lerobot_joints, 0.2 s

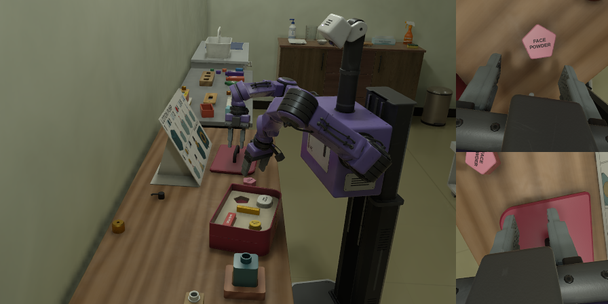R joints 109 93 83 137 -45 -102 8, 360 -275 911, 9 24 -97, 93 -36 0, 36. L joints 128 4 67 117 -61 -49 52, 323 -122 874, 13 -31 -94, -92 -40 0, 71. Torso joints 645. Base. Camera 724 1369 1617, -18 -90 -40, -98 19 3
{"right_j1.pos": 108.6, "right_j2.pos": 93.0, "right_j3.pos": 82.6, "right_j4.pos": 137.1, "right_j5.pos": -44.5, "right_j6.pos": -101.9, "right_j7.pos": 7.8, "right_grip.pos": 38, "left_j1.pos": 128.4, "left_j2.pos": 3.6, "left_j3.pos": 67.2, "left_j4.pos": 116.9, "left_j5.pos": -60.8, "left_j6.pos": -49.4, "left_j7.pos": 52.1, "left_grip.pos": 76, "t1.pos": 644.6, "forward.pos": 0.0, "left.pos": 0.0, "turn_left.pos": 0.0}

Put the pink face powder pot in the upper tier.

{"right_j1.pos": 109.0, "right_j2.pos": 105.7, "right_j3.pos": 83.0, "right_j4.pos": 134.1, "right_j5.pos": -40.2, "right_j6.pos": -109.1, "right_j7.pos": -3.8, "right_grip.pos": 38, "left_j1.pos": 126.2, "left_j2.pos": -1.9, "left_j3.pos": 65.8, "left_j4.pos": 113.2, "left_j5.pos": -64.4, "left_j6.pos": -46.7, "left_j7.pos": 54.3, "left_grip.pos": 76, "t1.pos": 644.4, "forward.pos": 0.1, "left.pos": 0.0, "turn_left.pos": 0.0}
